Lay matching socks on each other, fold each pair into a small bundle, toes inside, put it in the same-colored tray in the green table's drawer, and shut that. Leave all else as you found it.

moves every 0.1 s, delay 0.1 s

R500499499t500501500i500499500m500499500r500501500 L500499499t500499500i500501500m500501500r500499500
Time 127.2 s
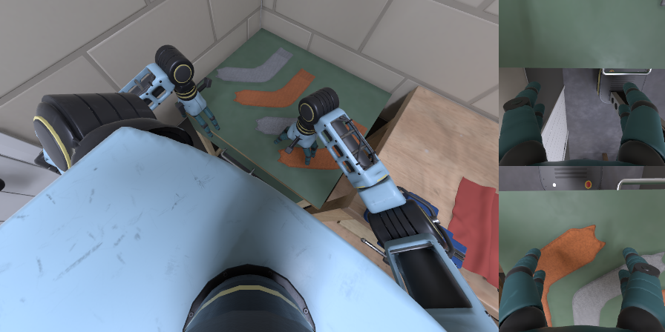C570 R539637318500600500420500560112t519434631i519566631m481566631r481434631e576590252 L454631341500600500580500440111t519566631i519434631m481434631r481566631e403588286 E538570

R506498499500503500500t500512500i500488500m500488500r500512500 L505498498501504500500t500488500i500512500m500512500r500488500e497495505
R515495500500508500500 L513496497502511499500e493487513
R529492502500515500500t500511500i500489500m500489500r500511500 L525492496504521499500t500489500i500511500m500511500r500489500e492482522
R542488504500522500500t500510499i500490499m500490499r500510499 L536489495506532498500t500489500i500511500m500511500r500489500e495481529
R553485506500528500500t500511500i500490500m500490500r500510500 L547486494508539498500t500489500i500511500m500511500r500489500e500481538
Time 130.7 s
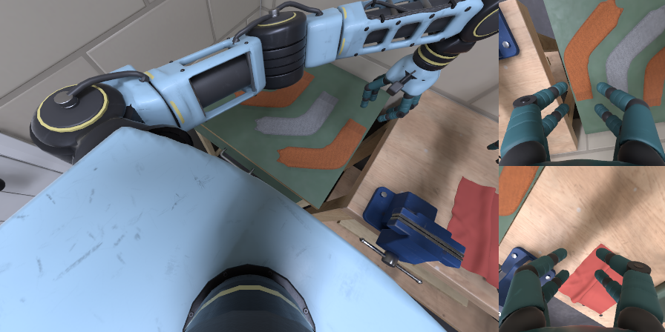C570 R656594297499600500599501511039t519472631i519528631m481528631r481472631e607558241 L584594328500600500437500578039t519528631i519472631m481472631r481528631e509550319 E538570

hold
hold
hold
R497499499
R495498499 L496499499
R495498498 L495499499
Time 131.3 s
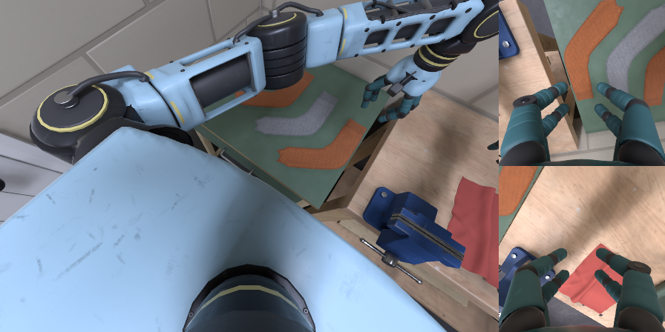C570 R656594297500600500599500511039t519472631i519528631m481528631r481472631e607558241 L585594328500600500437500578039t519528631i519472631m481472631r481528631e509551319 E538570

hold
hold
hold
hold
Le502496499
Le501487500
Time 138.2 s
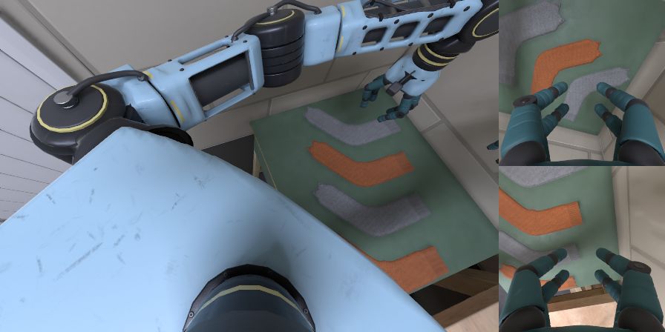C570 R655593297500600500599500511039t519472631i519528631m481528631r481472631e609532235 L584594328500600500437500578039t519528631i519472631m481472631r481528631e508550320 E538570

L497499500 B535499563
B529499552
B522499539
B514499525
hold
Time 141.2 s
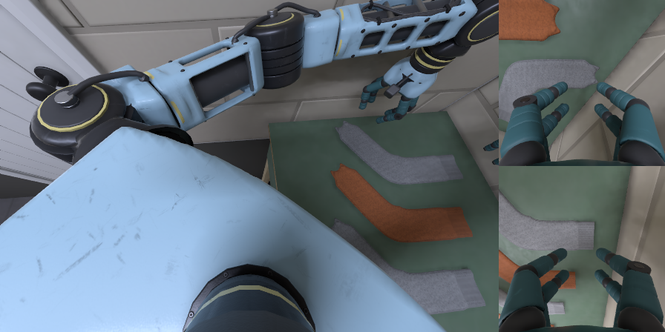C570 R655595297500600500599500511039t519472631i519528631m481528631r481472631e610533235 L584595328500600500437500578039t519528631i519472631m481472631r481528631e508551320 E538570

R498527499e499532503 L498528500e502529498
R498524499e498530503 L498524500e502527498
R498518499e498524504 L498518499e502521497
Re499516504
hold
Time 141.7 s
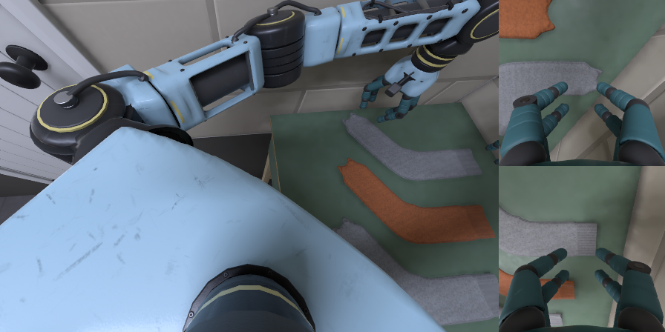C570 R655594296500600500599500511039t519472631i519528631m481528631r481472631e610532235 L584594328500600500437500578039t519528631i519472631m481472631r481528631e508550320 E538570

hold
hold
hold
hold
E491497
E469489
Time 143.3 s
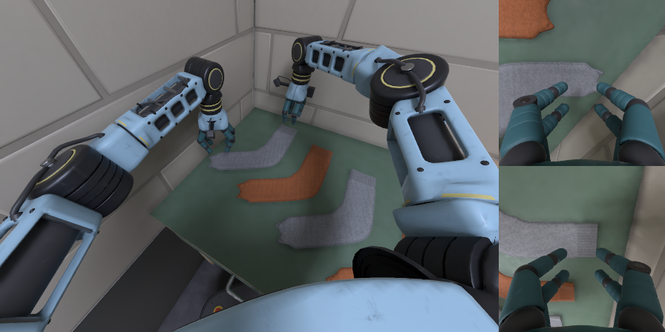C550 R533599395500600500544500590039t519472631i519528631m481528631r481472631e561537323 L468599351500600500401500488039t519528631i519472631m481472631r481528631e435555283 E480550

hold
hold
hold
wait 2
R497512498 L500513498
R495525498 L500526498
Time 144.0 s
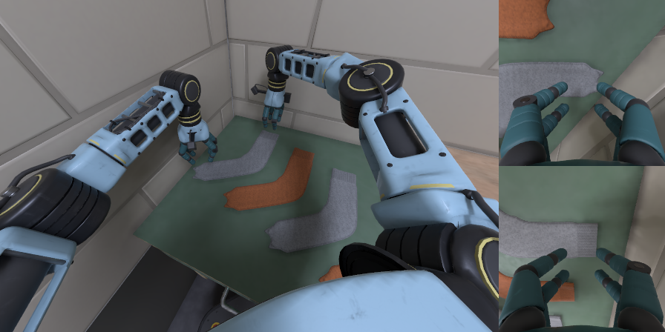C549 R521599396500600500537500593039t519472631i519528631m481528631r481472631e554538327 L460599348500600500402500481039t519528631i519472631m481472631r481528631e431556277 E476549

R493537498 L500538498
R493540498 L500540498
R494530498 L500530498
R496517498 L500517497
hold
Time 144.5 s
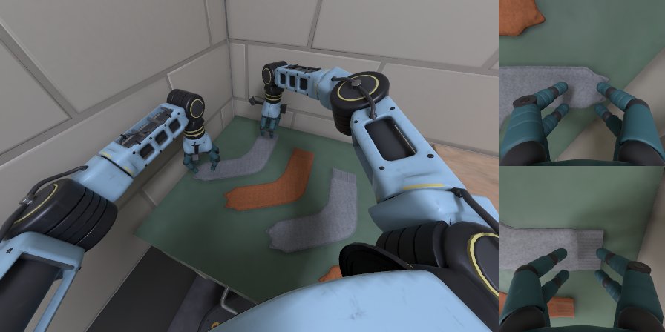C549 R519611396500600499537500593039t519472631i519528631m481528631r481472631e552544328 L460611348500600500402500481039t519528631i519472631m481472631r481528631e431562277 E476549

hold
hold
hold
R500501498 L500501499
R500503498 L500503498
R500505498501501500500 L500505498
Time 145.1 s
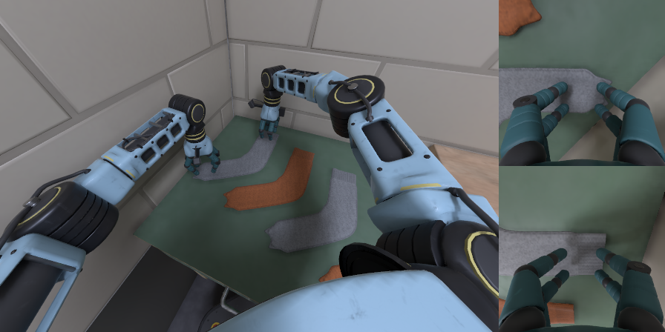C549 R518613396500600500537500593039t519472631i519528631m481528631r481472631e551545328 L460613348500600500402500481039t519528631i519472631m481472631r481528631e431563276 E476549

R500506498 L499507498
R500507498 L499507498
R500507498500500500500 L499508498
R500507498 L500507498
R500507498 L500508498
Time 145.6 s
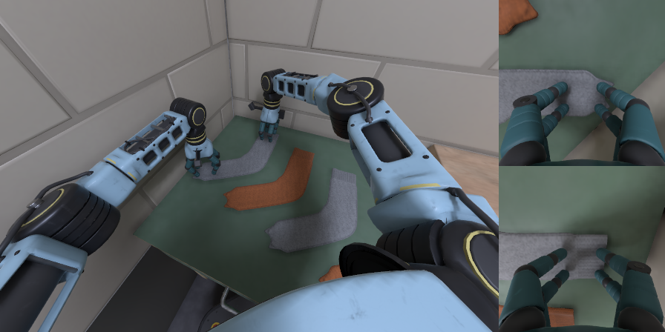C549 R518616396500600500538500593039t519472631i519528631m481528631r481472631e552546328 L460616348500600500402500481039t519528631i519472631m481472631r481528631e431564276 E476549

R500507498 L500507498
R500507498 L500508498
R500499498 L499499499
L499499499m500499500
Li500499500
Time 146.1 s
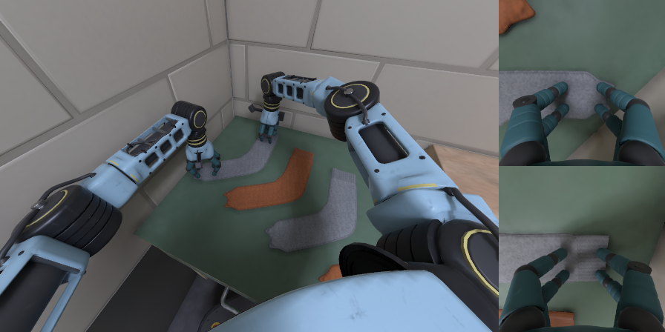C549 R518617397500600500538500593040t519472631i519528631m481528631r481473631e551548329 L460617348500600500402500481039t518528631i519473631m481473631r481528631e431565277 E476549

Rr500498500
hold
Rr500499501
Rr500499501
R500501498t500500501 L500502498
R500502498i500501501 L500503498
Rm500501501
Rt500500499r500499500 Li500499501
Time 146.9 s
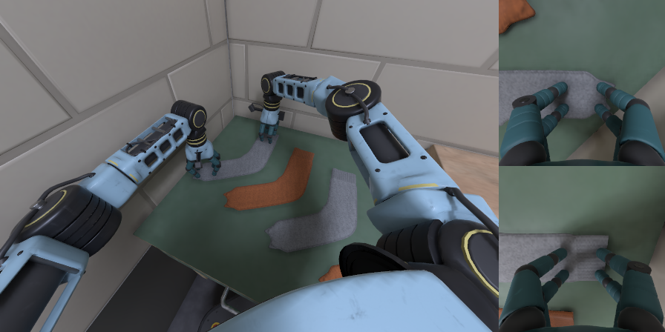C549 R518617397500600500538500593040t519472631i519528631m481528631r481472631e551547328 L460617348500600500402500481039t519528631i519472631m481472631r481528631e431565276 E476549

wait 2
Lt500500501m500499501
hold
R500502498t500504501i500494500m500494500r500505500 Lt500495500i500505500m500504500r500495500
R499502497 L501503499m500505500
R499502496t500504501r500505500 L502503500t500494500i500506500m500506500r500495500
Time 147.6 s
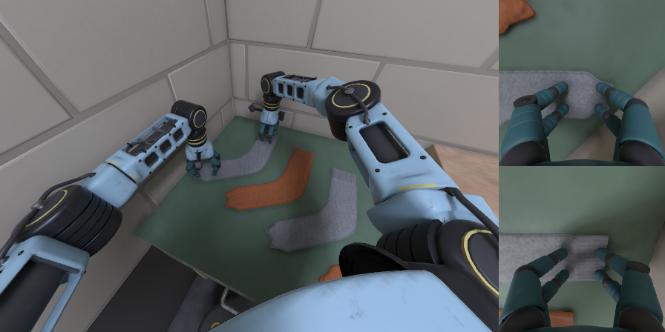C549 R518617397500600500538500593037t519474631i519527631m481527631r481473631e551547329 L460617348500600500402500481037t518526631i519473631m481473631r481526631e431565277 E476549

R498502495t500505500i500494500m500494500r500505500 L502503500t500495500i500506500m500505500r500495500
Rt500506500i500494500m500494500r500505500e503505500 L502503500t500495500m500505500r500495500
R498502495t500506500i500494500m500494500r500505500 L502503500t500495500i500505500m500505500r500495500
Rt500506500i500494500m500494500r500505500 L503503500t500495500i500506500m500505500r500495500
R498503495t500506500i500494500m500494500r500505500 L503503500t500495500m500505500r500495500
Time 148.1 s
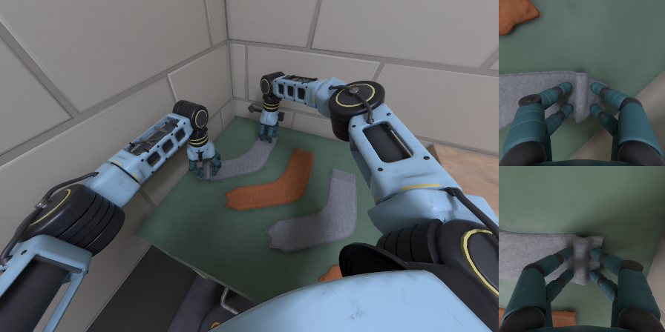C549 R518617396500600500538500593021t519481631i519519631m481519631r481480631e553547329 L461617348500600500402500481023t518519631i519479631m481480631r481519631e432565277 E476549

R499503495t500506500i500494500m500494500r500505500 L503503500t500495500i500505500m500505500r500495500
R498502495t500506500i500494500m500494500r500505500 L503503500t500495500i500505500m500505500r500495500
R498502495t500506500i500495500m500495500r500505500 L503503500t500495500i500505500m500505500r500495500
Rt500506500i500495500m500495500r500505500 Lt500495500i500505500m500505500r500495500
R498503496t500506500i500495500m500495500r500505500 L502503499t500495500i500505500m500505500r500495500
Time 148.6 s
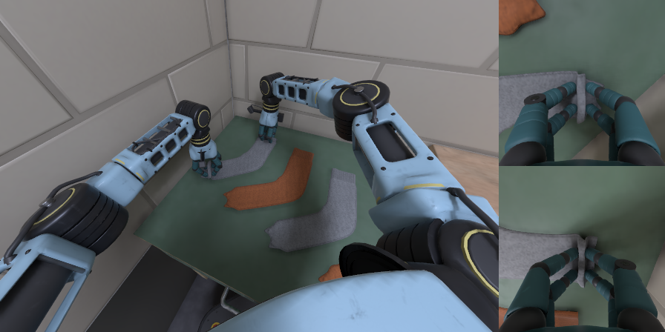C549 R517617394500600500538500593006t519489632i519511631m481511631r481486631e554547329 L463617349500600500402500481010t518511631i519485631m481486631r481513631e434564278 E476549

R498503496t500506499i500495500m500495500r500505500 L502503499t500495500i500505500m500505500r500495500
R498503495t500507499i500494500m500495500r500505500 L503503499t500495500i500505500m500505500r500495500
R498503495t500502499i500498499m500494500r500506500 L503503500t500495500i500505500m500505500r500495500
R498503495m500493499r500507499 L503503500t500495500i500505500m500505500r500495500
R498504495m500498499r500508499 L504503500t500499500i500506500m500506500r500494500
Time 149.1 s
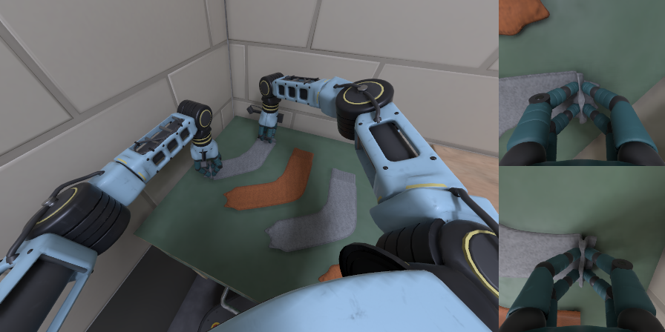C549 R517617393500600501538500593002t519492632i519510632m481508633r481490632e556546329 L464617349500600500402500481001t518507632i519489632m481491632r481508632e435564278 E476549

R499504496t500506497i500492497m500491496r500508496 Li500502499m500507499r500498499
Rt500518491i500475486m500474484r500525485 L503504500m500508499
R499502497t500527483i500462473m500460470r500537471 L501502500t500487494i500516492m500516491r500482491
R499496498t500531479i500457465m500456463r500543464 L500497499t500477487i500532480m500531479r500466479
R499488498 L500489499t500469478i500543465m500541464r500454463
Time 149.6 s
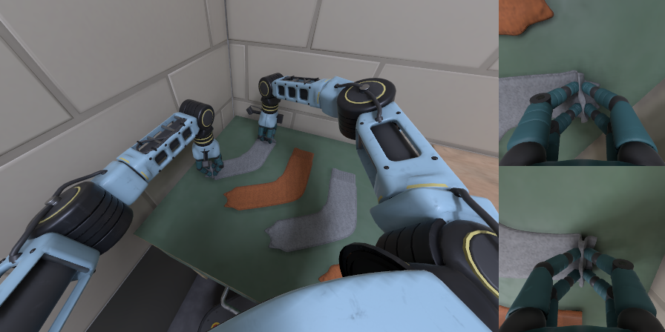C549 R516617392500600500538500593000t519493631i519509631m481508632r481491632e556546329 L465617349500600500402500481001t518506632i519490632m481493632r481510632e436564278 E476549

R499476498 L500476499i500544464m500542463r500455462
R500462498 L500463498t500469478r500456463
R500451497 L499452497
R500449497e497479497 L499450497
R500455498 L499455498
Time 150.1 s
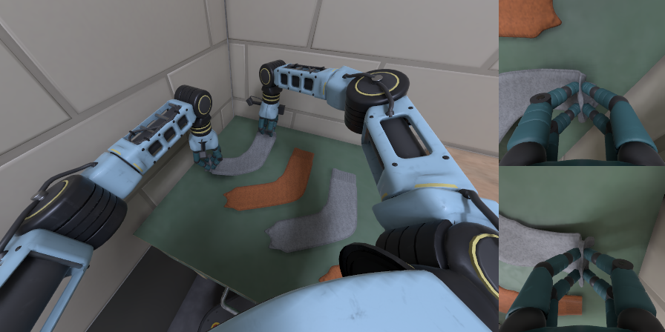C549 R516606392500600500537500593000t519493631i519508631m481508632r481492632e558542327 L465606349500600500402500481000t518506632i519490632m481492632r481507632e435560278 E476549

R499465499 L500465499
R500478499 L500479498
L500489498
hold
hold
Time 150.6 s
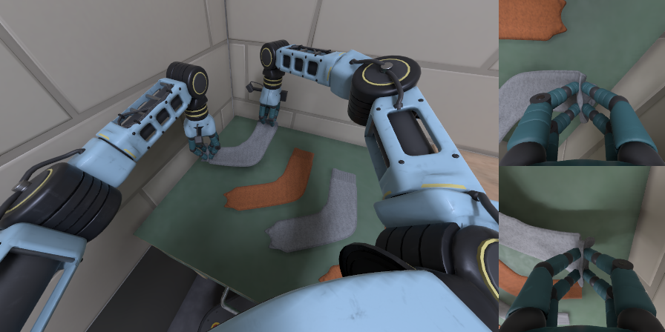C549 R516595392500600500538500593000t519493631i519508631m481508632r481492632e557536326 L465595349500600500402500481000t518506632i519490632m481492632r481507632e436554278 E476549

hold
hold
hold
hold
B493500492
B480500476
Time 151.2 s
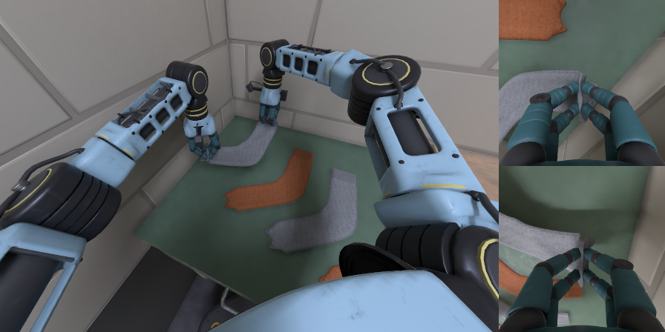C549 R516595392500600500538500593000t519493631i519508631m481508632r481492632e557536326 L465595349500600500402500481000t518506631i519490632m481492632r481507632e436554278 E476549

Lt501469478 B466501457
B457502446
B456502445
B463501455
B476500471
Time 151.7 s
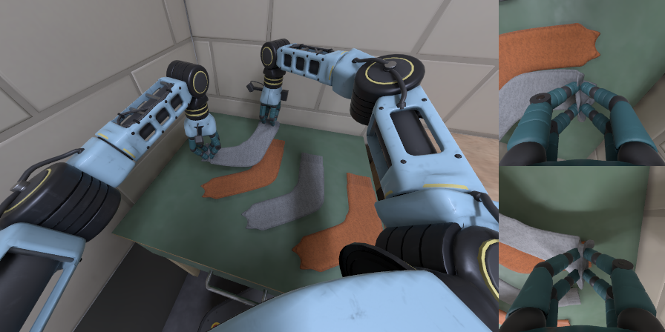C549 R517594392500600500538500593000t518493631i519508631m481508632r481492632e557536327 L465594348500600500402500481000t518506631i519490632m481492632r481507632e435554279 E476549

hold
hold
hold
hold
R502496495
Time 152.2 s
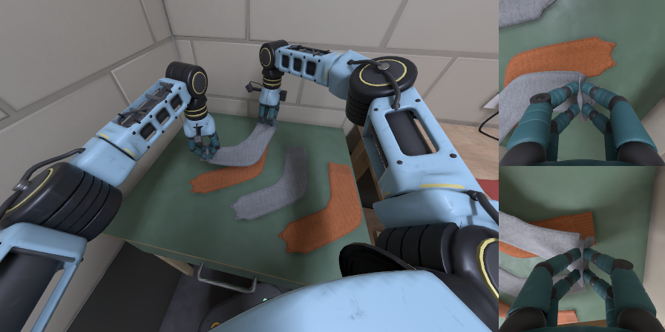C549 R516596392500600500537500593000t518493631i519508631m481508632r481492632e557536326 L465596349500600500402500481000t518506631i519490632m481492632r481507632e437554278 E476549

hold
hold
hold
hold
hold
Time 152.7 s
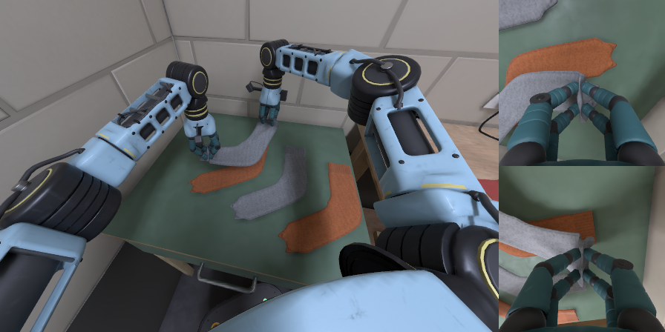C549 R516595392500600500537500593000t518493631i519508631m481508632r481492632e557536326 L465595349500600500402500481000t518506631i519490632m481492632r481507632e436554278 E476549

hold
hold
hold
R506500492500499500500 L508500490500499500500
R514500485500497500500 L518500480500497500500
R525500476500496500500 L532500469500496500500e488510497
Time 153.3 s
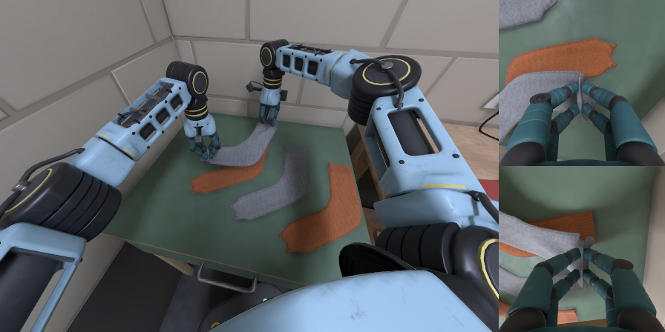C549 R517595391500600500537500593000t518493631i519508631m481508632r481492632e558536326 L465595348500600500402500481000t518506631i519490632m481492632r481507632e436554278 E476549

R532500470500494500500 L541500460500494500500e488506498
R536500466500494500500 L547501455500494500500e490500498
R538501464500493500500 L549502452500493500500e494496499
R538501463499493500500 L549502451499493500500e500494500
R539501463499493500500 L549502451499493499500e506492502
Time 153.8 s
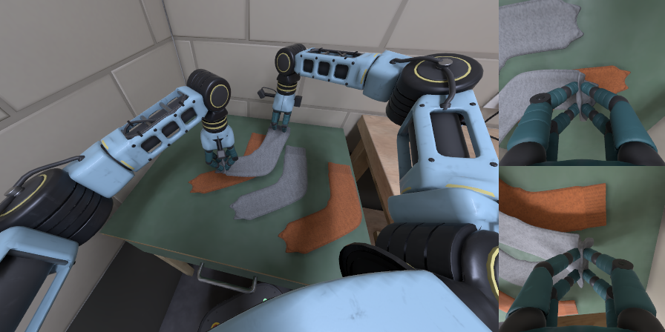C549 R528595382500600501531499595000t518493631i519508631m481508632r481492632e576534321 L480595335499600502403500474000t518506631i519490632m481492632r481507632e431556277 E476549

R539501463499493500500 L550502451499493499500e510491502
R538502463499493500500e544517473 L550502451499493499500e515493501
R537505464499492500500e541521472 L550505451499492500500
R534510468499492500500 L545509454499492500500
R522519478 L531519468
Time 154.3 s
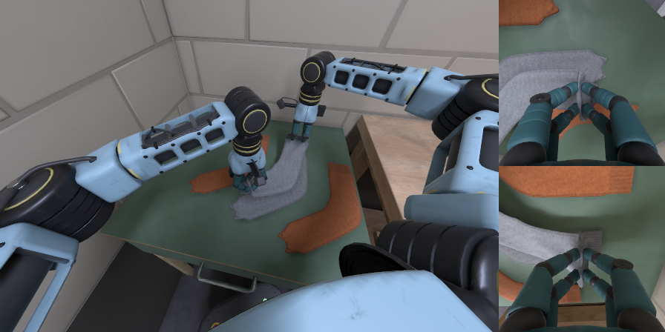C549 R543596369499600501522499598000t519493631i519508631m481508632r481492632e595538311 L499596318499600501406500465000t518506631i519490632m481492632r481507632e435553278 E476549

R509528490 L513528484
R496532500 L498533498499498499500
R490532506 L490532505
R488529507 L488529507
R489525507 L489526507
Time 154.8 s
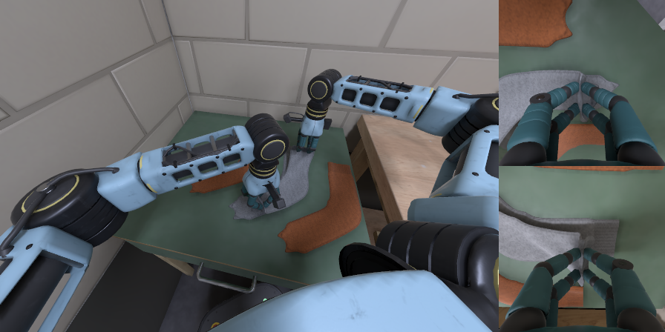C549 R547606365500600500517500599000t519493631i519508631m481508632r481492632e599543309 L506606312500600500408500460000t518506631i519490632m481492632r481507632e437558278 E476549

R490521506 L491522506
R492517505 L491518505
R494511503
L496506501
hold
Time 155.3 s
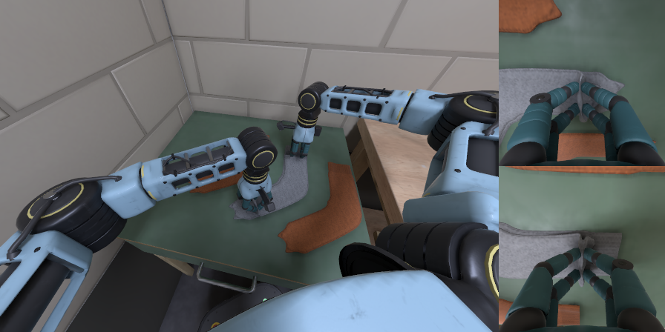C549 R543614367500600500517500599000t519493631i519508631m481508632r481492632e595544313 L502614314500600500408500460000t518506631i519490632m481492632r481507632e435562278 E476549

hold
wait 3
R499499500
L499499500
hold
hold
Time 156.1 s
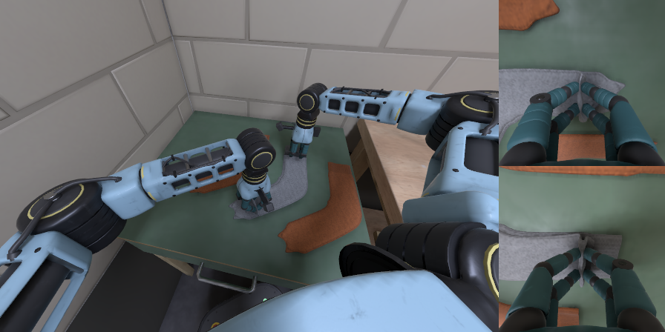C549 R543615368500600500517500599000t519493631i519508631m481508632r481492632e594544313 L502615315500600500408500460000t518506631i519490632m481492632r481507632e435562278 E476549

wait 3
Rr500542464
Rt500523485i500467476m500465474r500534474 Lt501478485i500536474m500535473r500466474
Rt500500496i500492494m500492493r500508493 Lt501501496i500510493m500508492r500493493
Rt500480500i500518500m500519499r500482499 Lt501522500i500484499m500482498r500520499
Rt500475500i500525500m500525499r500476499 Lt500526501i500476500m500476499r500526500
Rt500475501i500528501m500529500r500473500 Lt500526501i500473501m500473500r500530500
Rt500489500i500515500m500516500r500485500 Lt500512500i500485500m500485500r500516500
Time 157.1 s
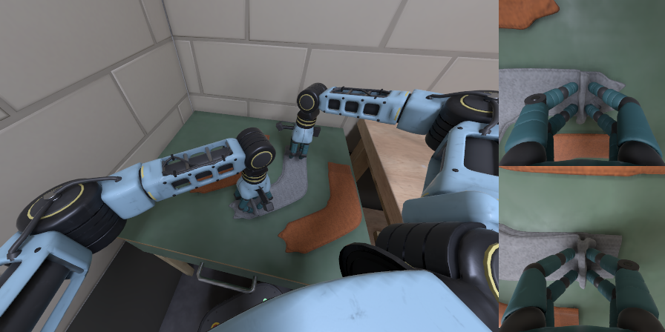C549 R543615368500600500517500599024t519478631i519518630m481518631r481481631e594544313 L502615315500600500408500460024t519522631i519482630m481481631r481518631e435562278 E476549

Rt500498500i500505500m500505500r500495500 Lt500503500i500495500m500495500r500505500
Lt500498500
R500494499r500501500 L500494499
R500487499 L500488499
R498475500 L498476499
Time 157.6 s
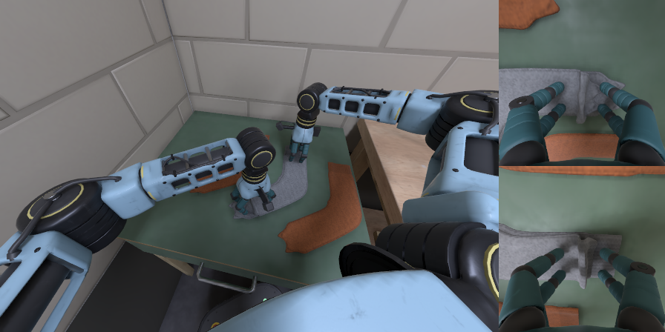C549 R543614368500600500517500599049t519468631i519533631m481533631r481467631e594544313 L502614315500600500408500460048t519532631i519468631m481468631r481533631e435562278 E476549

R495466502 L494466501
R484464510e484486510 L480464507500501500500
R470467521e468483520 L463468516
R458477530500501499500e453482527 L448478523500501500500
R451486535 L440487528500501500500
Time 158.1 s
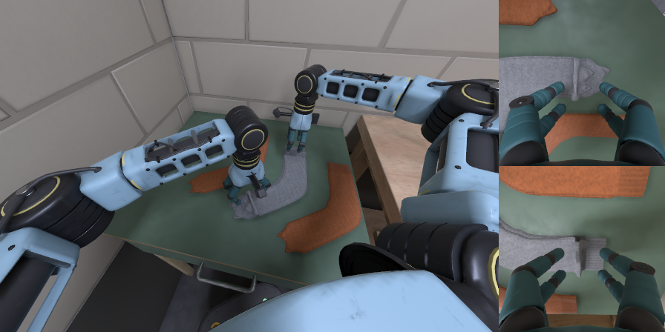C549 R538603372499600500517500599048t519468631i519533631m481533631r481467631e591540315 L495603318500600500408500461048t519532631i519468631m481468631r481532631e431558278 E476549

R448492537 L437493529500502500500
R448495538501501500500 L436495529e470492491
R450496536e431505522 L438496528e474493493
R453497534501502501500e429509517 L442496526500501501500
R459497528 L451497522
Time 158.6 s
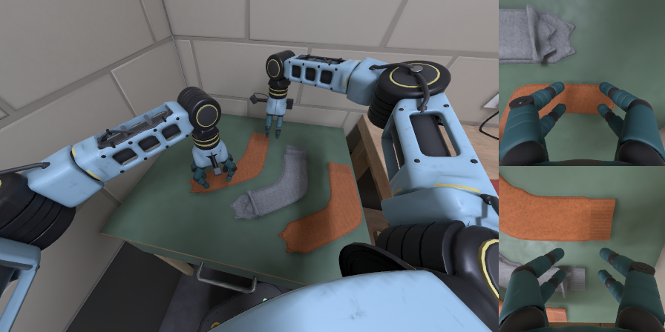C549 R519600386501600499518501598048t519468631i519533631m481533631r481467631e568537325 L472600329500600500407500462048t519532631i519468631m481468631r481532631e420555274 E476549

R468499522 L461498517
R479499514 L474498511
hold
R495499502
hold
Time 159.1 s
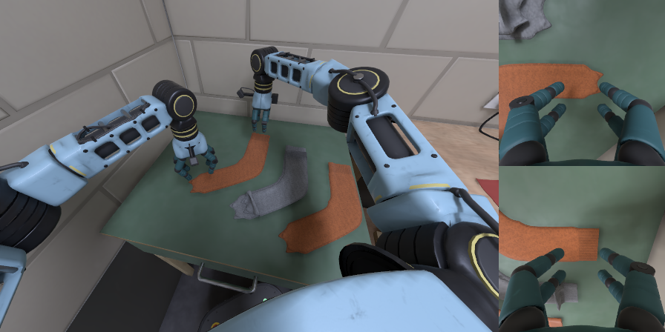C549 R509600393500600499520501598048t519468631i519533631m481533631r481467631e549541327 L460600334500600500407500463048t519532631i519468631m481468631r481532631e416554272 E476549

hold
hold
R500508498t500504500i500497500m500497500r500503500 L500508499500501500500t500497500i500504500m500503500r500496500
R501517497i500494500m500494500r500506500 L500518499t500496499i500507499m500506499r500493499
R501529497t500514497i500479495m500479495r500521495 L500530499t500486497i500522495m500522495r500478495
R501536498501501500500t500505499i500493499m500493499r500507499 L500537500500501499500t500496499i500506499m500506499r500494499
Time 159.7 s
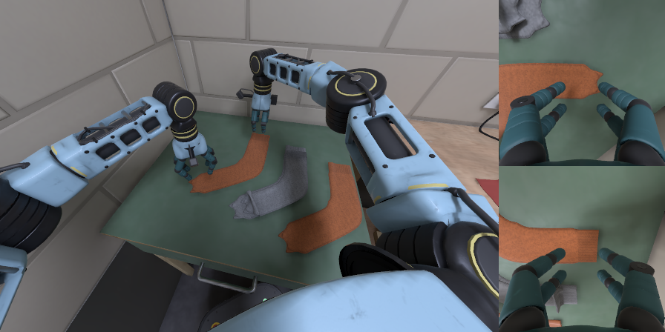C549 R509602394500600500519500598044t519470631i519531631m481531631r481469631e548542328 L460601335500600500407500463043t519530631i519470631m481470631r481530631e416555272 E476549

R501536498t500499501i500502501m500502501r500498501 L500536500t500501501i500497501m500498501r500503501
R500531498 L500531499501501499500
R500523498t500496501r500494502 L500523499501501500500
R500516497 L500517498
R500511498i500501500 L500511498
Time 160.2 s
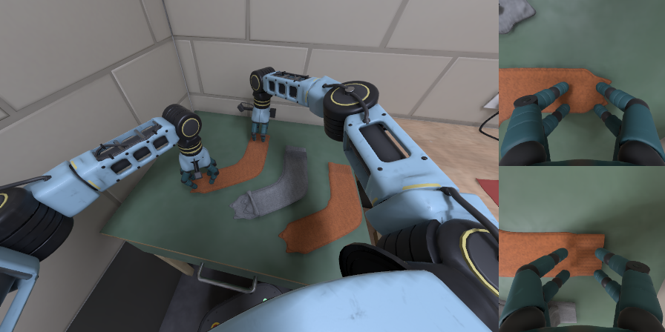C549 R509614393500600500520500598038t519473631i519527631m481527631r481473631e549548328 L460614335500600500407500465038t519527631i519473631m481473631r481527631e416561272 E476549

R500507498 L500508498
R500505498 L500505499
hold
hold
Rr500499500 Lm500499500
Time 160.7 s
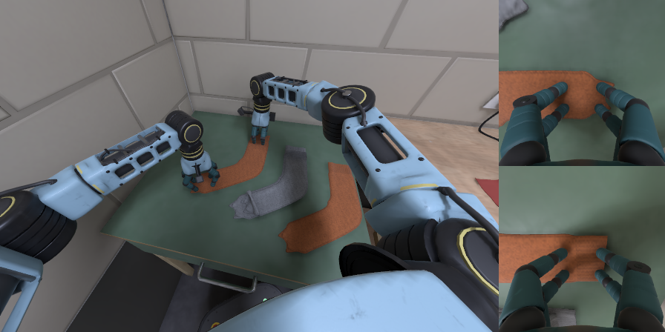C549 R509617394500600501520499598039t519472631i519528631m481528631r481473631e549549329 L460617335500600500406500465039t519528631i519473631m481473631r481528631e416562272 E476549

Rt500499500
Lt500501500i500499500
hold
hold
R500502498t500504500i500495500m500495500r500504500 L500502499t500496500i500504500m500504500r500495500
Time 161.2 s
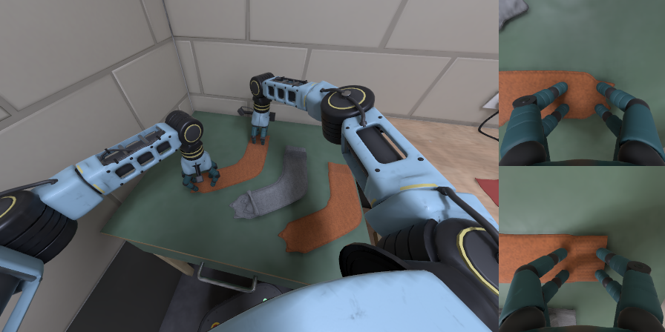C549 R509617394500600501520499598039t519472631i519528631m481528631r481473631e549549329 L460617335500600500406500465039t519528631i519473631m481473631r481528631e416562272 E476549

R500502497t500505500 L501502500
R500502495m500495500r500505500 L502502500
R500502495t500505500i500495500m500495500r500505500 L503502500t500496500i500504500m500504500r500495500
R499502495t500505500i500495500m500495500 L504502500t500496500i500504500m500504500r500495500
R499502495i500495500m500495500r500504500 L504502500t500496500i500504500m500504500r500495500
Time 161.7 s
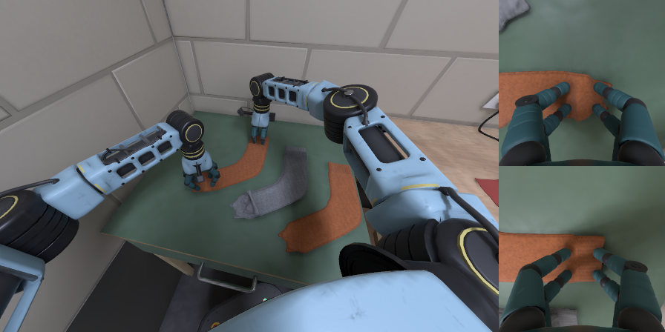C549 R509617393500600501520499598029t519478631i519523631m481523631r481477631e550549329 L461617336500600500406500465030t519523631i519476631m481477631r481523631e417562273 E476549

R499502495t500505500i500495500m500495500r500504500 L504502501t500496500i500504500m500504500r500495500
R499502495t500505500i500495500m500495500r500504500 Lt500496500i500504500m500504500r500495500
R500502495i500495500m500495500r500504500 L503502500t500496500i500504500
R500502495t500505500i500495500m500495500r500504500 L503502500t500496500i500498500m500499500r500496500
R500502495t500505500i500495500m500495500r500504500e500496500 L503502500t500496500r500496500
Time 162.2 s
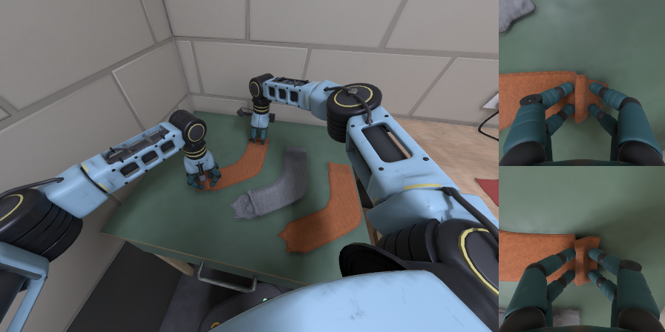C549 R509617392500600501520499598016t519484631i519516631m481517631r481482631e551548329 L462617336500600500406500465019t519517631i519482630m481482630r481517631e418562273 E476549

R499502495i500496500m500495500r500501500e498497501 L504502501t500496501i500497501m500497501r500496501
R499502495t500505500i500496500m500496500r500498500 L504502501t500496501r500496501
R499502495t500505500i500496500m500496500 L504502501t500496500r500496500
R500502495t500505500i500496500m500496500 L504503501t500495500r500495500
R499502495t500505500i500496500m500496500 L504503500t500495500r500494500
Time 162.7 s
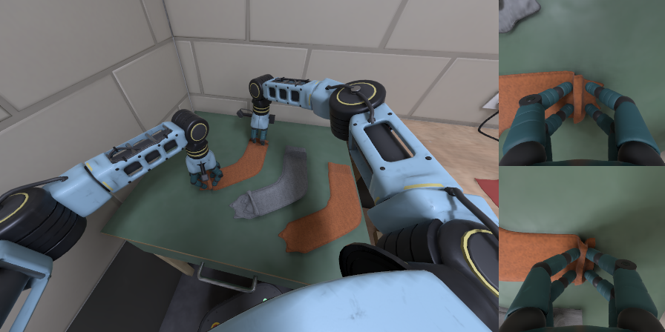C549 R508617390500600501520499598003t519491631i519511631m481511631r481484630e552547329 L463617337500600500406500465015t519512631i519480631m481480631r481512631e419562274 E476549

Rt500505500i500496500m500496500 L504502500t500495500
R500502496t500505500i500497500m500496501 L504502500t500495500r500495500
R500502496t500506500i500499500m500496501 Lt500495500r500495500
Rt500501499m500495500 Lt500495500r500495500
R500498498i500498499m500494500r500499501 L501498500t500496500r500495500
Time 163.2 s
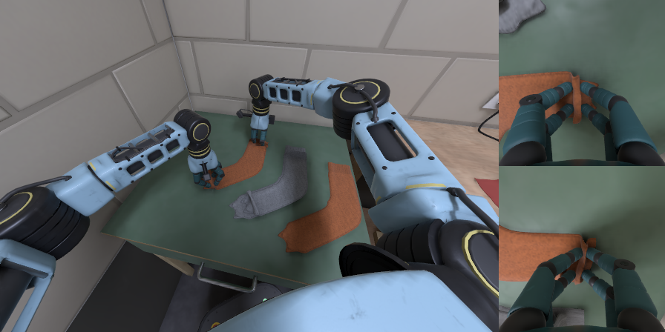C549 R508617389499600501520499598001t519495632i519513632m481506632r481483630e554546329 L464617337500600500406500465007t519504631i519480631m481480631r481505631e420562274 E476549

R500493498t500508496i500488495m500491496r500507498 L501493500t500495497i500510497m500510497r500491495
R500483498t500520490i500472485m500476485r500525489 L500483499t500484490i500528488m500528488r500476484
R500472498t500530481i500460471m500466470r500538476 L500472499t500476482i500541475m500541475r500465470
R500459497t500532477i500457466m500464466r500540472 L500459498t500474481i500541472m500542472r500464467e500479502
R499450498 L500450498e502474503
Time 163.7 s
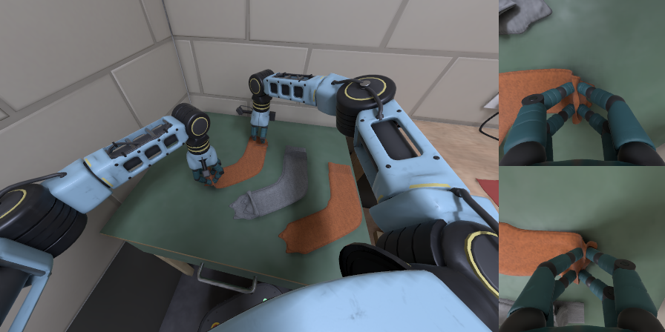C549 R508612388500600501520500598000t519496632i519512631m481501630r481485630e555544328 L465612337500600500406500465000t518500630i519484630m481484630r481500630e420561273 E476549

R500447498 L500447498
R500449498 L500449498
R500457498 L500457498
R500466498 L500467499
R500478498 L499479499
